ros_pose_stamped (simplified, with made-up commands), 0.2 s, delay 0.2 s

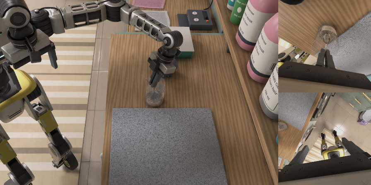R 339 34 373, 0 0 -100, 0 -100 0, 110. L 447 439 107, -8 -32 -95, 97 -26 0, 6. Camera 936 -191 978, -43 48 -76, 72 69 3
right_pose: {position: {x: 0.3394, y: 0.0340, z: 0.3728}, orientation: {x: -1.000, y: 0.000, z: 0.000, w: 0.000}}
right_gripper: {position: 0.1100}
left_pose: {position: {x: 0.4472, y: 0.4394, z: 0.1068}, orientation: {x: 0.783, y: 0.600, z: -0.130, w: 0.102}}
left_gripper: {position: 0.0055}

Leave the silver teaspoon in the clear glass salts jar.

right_pose: {position: {x: 0.3395, y: 0.0340, z: 0.3727}, orientation: {x: -1.000, y: 0.000, z: 0.000, w: 0.000}}
left_pose: {position: {x: 0.4490, y: 0.4458, z: 0.0800}, orientation: {x: 0.784, y: 0.601, z: -0.126, w: 0.096}}
left_gripper: {position: 0.0000}
